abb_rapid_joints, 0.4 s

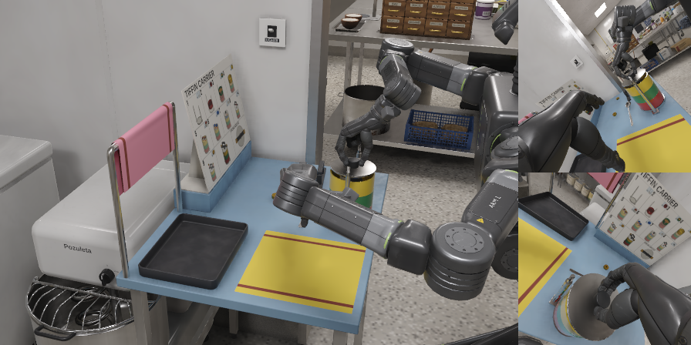R joints 101 28 -90 129 -118 95 -75, 383 -38 1001, -1 4 -100, 100 -5 -1, 23, tips 14 26 124, 23 64 125, 6 64 125, -10 43 56, -22 42 51. L joints 69 71 -62 94 144 -64 -71, 449 249 1029, 9 -49 -86, -15 85 -50, 96, tips 15 12 123, 21 -106 124, 4 -106 125, -13 -107 122, -28 -104 102. Torso joints 282. Base. Camera 234 1314 1642, 26 -85 -45, -96 -29 0
T_ROB_R: MoveAbsJ [101.3,27.5,-90.4,129.5,-117.7,95.1,-75.5], vmax, fine, tool0;
T_ROB_R: g_MoveTo 22.9;
T_ROB_R: Set_thumb [14.4,26.3,124.3];
T_ROB_R: Set_index [23.2,64.3,125.3];
T_ROB_R: Set_middle [5.7,64.2,125.0];
T_ROB_R: Set_ring [-9.9,42.7,55.7];
T_ROB_R: Set_little [-21.8,41.6,51.1];
T_ROB_L: MoveAbsJ [68.9,70.8,-62.2,94.4,143.7,-63.8,-71.1], vmax, fine, tool0;
T_ROB_L: g_MoveTo 96.0;
T_ROB_L: Set_thumb [15.0,12.0,123.1];
T_ROB_L: Set_index [21.1,-105.7,124.2];
T_ROB_L: Set_middle [4.0,-106.2,125.3];
T_ROB_L: Set_ring [-12.6,-106.9,121.5];
T_ROB_L: Set_little [-28.2,-104.4,102.2];
Set_torso [281.9];
Set_base [0.0,0.0,0.0];

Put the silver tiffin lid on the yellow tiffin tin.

T_ROB_R: MoveAbsJ [100.4,27.6,-91.3,129.6,-119.1,94.7,-75.2], vmax, fine, tool0;
T_ROB_R: g_MoveTo 8.1;
T_ROB_R: Set_thumb [15.0,42.4,119.4];
T_ROB_R: Set_index [22.4,56.3,123.0];
T_ROB_R: Set_middle [5.6,56.4,122.0];
T_ROB_R: Set_ring [-10.2,42.2,56.1];
T_ROB_R: Set_little [-21.3,41.3,51.5];
